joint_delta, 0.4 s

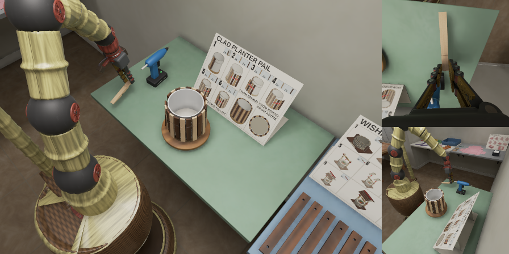R joints -42 16 7 117 -14 32 46, 454 327 96, 20 1 -98, -12 99 -2, 18. Torso joints 122. Base. Camera 23 -472 1001, 40 38 -83, 69 -72 0

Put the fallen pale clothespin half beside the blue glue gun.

R516635483371654629231497
